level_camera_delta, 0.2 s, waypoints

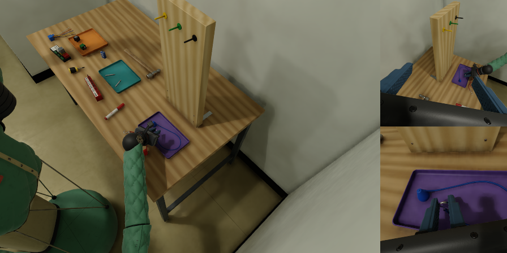R -144 1031 617, 37 64 67, 87 0 -49, 17. L -407 424 962, 81 50 -32, -46 18 -87, 110. Camera 1843, 2 85 53, 100 -3 0

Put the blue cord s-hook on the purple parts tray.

R499509507500500500483 L500500500500500500500
